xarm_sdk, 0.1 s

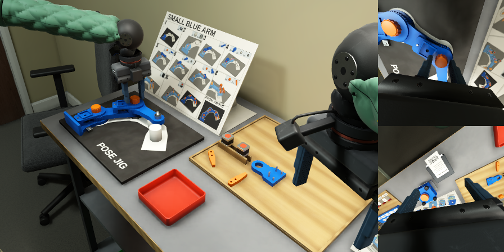R 525 -330 299, 0 0 -100, 32 95 0, 110. L 697 394 85, 0 0 -100, 98 -20 0, 41. Base. Camera 161 -435 663, 56 59 -58, 73 -68 1
right.set_servo_cartesian([525.5, -329.9, 299.2, -179.8, 0.0, 161.6])
right.set_gripper_position(850)
left.set_servo_cartesian([697.1, 393.6, 85.5, -179.8, 0.0, 78.3])
left.set_gripper_position(314)
base.move(0.0, 0.0, 0.0)

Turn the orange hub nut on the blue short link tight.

right.set_servo_cartesian([525.7, -330.1, 299.3, -179.9, 0.0, 161.6])
left.set_servo_cartesian([697.4, 392.8, 86.1, -180.1, -0.4, 105.3])
